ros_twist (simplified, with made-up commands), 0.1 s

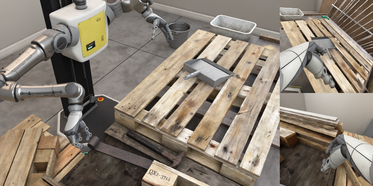R 487 -515 170, 48 1 -88, 9 -100 4, 11, tips 16 30 122, 19 68 124, 7 47 80, -11 43 72. L 493 141 393, 54 -53 -65, -42 -84 34, 104, tips 9 10 133, 25 -112 135, 7 -113 135, -11 -113 131. Camera 1107 -1015 1095, -42 64 -64, 84 55 0

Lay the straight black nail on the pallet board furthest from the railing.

right_twist: {linear: {x: 0.044, y: -0.034, z: -0.221}, angular: {x: 0.11, y: 0.22, z: -0.20}}
right_gripper: {position: 0.007}
right_thumb: {thumb_x: -0.008, thumb_y: -0.009, thumb_z: -0.010}
right_index: {index_x: 0.000, index_y: -0.036, index_z: -0.019}
right_middle: {middle_x: 0.000, middle_y: 0.000, middle_z: 0.000}
right_ring: {ring_x: -0.006, ring_y: 0.004, ring_z: -0.011}
left_twist: {linear: {x: 0.000, y: -0.001, z: 0.000}, angular: {x: 0.00, y: 0.00, z: 0.00}}
left_gripper: {position: 0.104}
left_thumb: {thumb_x: 0.000, thumb_y: 0.000, thumb_z: 0.000}
left_index: {index_x: 0.000, index_y: 0.000, index_z: 0.000}
left_middle: {middle_x: 0.000, middle_y: 0.000, middle_z: 0.000}
left_ring: {ring_x: 0.000, ring_y: 0.000, ring_z: 0.000}
